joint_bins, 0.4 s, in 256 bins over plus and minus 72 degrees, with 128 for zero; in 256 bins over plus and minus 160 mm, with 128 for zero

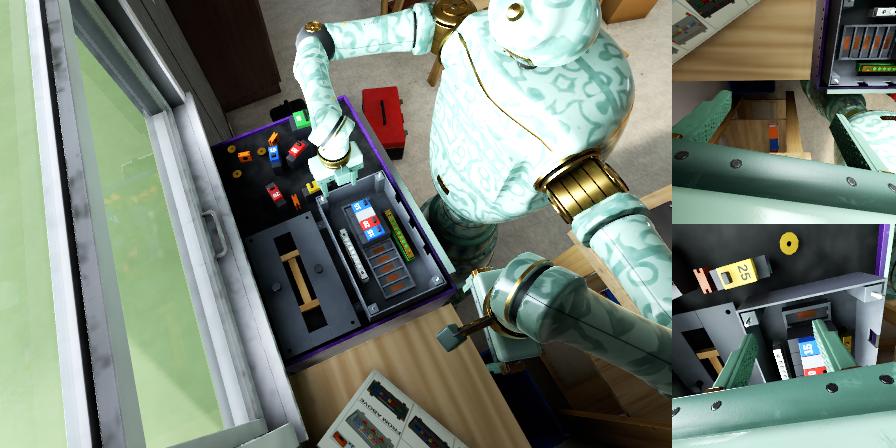R joints 96 21 -81 103 -130 122 128, 427 -52 131, 0 0 -100, -100 -2 0, 62. L joints 148 70 -109 110 -123 150 -32, 347 367 303, -2 0 -100, -23 -97 0, 110. Torso joints 368. Base. Camera 548 376 907, -9 -40 -91, -92 38 -8

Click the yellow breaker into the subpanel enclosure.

126 141 125 122 128 123 111 144 128 128 128 128 128 128 128 255 128 128 128 128
